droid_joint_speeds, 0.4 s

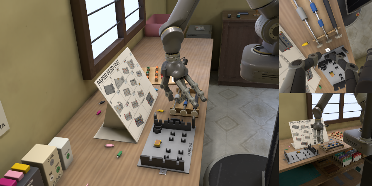R joints -17 28 21 121 -20 41 -126, 414 267 113, -7 4 -100, -92 37 8, 23, tips 0 -25 176, 30 124 157, 0 22 178, -30 125 157. Torso joints 782. Base. Camera 146 1275 686, 35 -81 -46, -93 -37 -6

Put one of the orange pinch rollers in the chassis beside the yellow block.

[0.32, -0.26, -0.23, 0.32, 0.31, -0.19, 0.48, 0.85, 0.000, 0.000, 0.000, 0.000, 0.000, 0.000, 0.000, 0.000, 0.000, 0.000, 0.000, 0.000, 0.000, 0.000, 0.000, 0.000]
